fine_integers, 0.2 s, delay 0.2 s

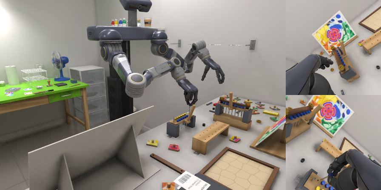R 455 37 157, 0 0 -100, 100 1 0, 2, tips 15 38 124, 24 54 125, 6 56 125, -10 43 56, -22 41 51. L 462 271 249, 0 0 -100, -100 0 0, 96, tips 15 12 123, 21 -106 124, 4 -106 125, -13 -107 122, -28 -104 102. Base. Camera 958 -848 509, -67 68 -29, 71 70 -1
45500,3741,15655,22036,22344,-2,236,1457,3765,12359,2385,5408,12500,591,5592,12511,-1041,4316,5575,-2184,4133,5082,46191,27051,24943,22192,-22190,48,9600,1506,1200,12308,2110,-10567,12423,400,-10621,12530,-1254,-10690,12154,-2814,-10437,10222,0,0,0

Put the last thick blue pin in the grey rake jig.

45422,3893,15284,22038,22342,-6,0,1402,4652,12065,2290,5081,12385,595,5032,12304,-1065,4349,5552,-2140,4129,5080,46221,27054,24922,22192,-22192,43,9600,1506,1200,12308,2110,-10567,12423,401,-10621,12530,-1254,-10690,12154,-2814,-10437,10222,-4,-8,1
